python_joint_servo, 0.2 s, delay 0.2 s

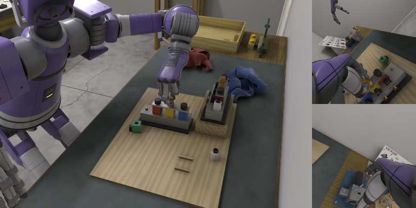R joints 35 93 38 117 94 -92 29, 416 -375 248, 0 0 -100, 100 0 0, 96, tips 15 -12 123, 21 106 124, 4 106 125, -13 107 122. L joints 110 64 -62 123 104 -70 -31, 438 141 110, 16 0 -99, -9 100 -1, 13, tips 16 -32 125, 24 -60 125, 7 -61 125, -11 -43 55. Torso joints 325. Base. Camera 790 -486 603, -44 68 -58, 84 55 0
right.servo_j([0.616, 1.623, 0.664, 2.041, 1.632, -1.599, 0.503])
right.gripper.move(0.096)
right.move_thumb(0.015, -0.012, 0.123)
right.move_index(0.021, 0.106, 0.124)
right.move_middle(0.004, 0.106, 0.125)
right.move_ring(-0.013, 0.107, 0.122)
left.servo_j([1.922, 1.122, -1.075, 2.143, 1.824, -1.215, -0.537])
left.gripper.move(0.013)
left.move_thumb(0.016, -0.032, 0.125)
left.move_index(0.024, -0.060, 0.125)
left.move_middle(0.007, -0.061, 0.125)
left.move_ring(-0.011, -0.043, 0.055)
torso.move(0.325)
base.move(0.000, 0.000, 0.000)

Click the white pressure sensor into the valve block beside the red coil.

right.servo_j([0.614, 1.624, 0.662, 2.040, 1.632, -1.596, 0.502])
left.servo_j([1.989, 0.974, -1.065, 1.954, 1.846, -1.318, -0.545])
left.gripper.move(0.030)
left.move_thumb(0.015, -0.024, 0.125)
left.move_index(0.023, -0.069, 0.125)
left.move_middle(0.007, -0.069, 0.125)
left.move_ring(-0.010, -0.042, 0.061)
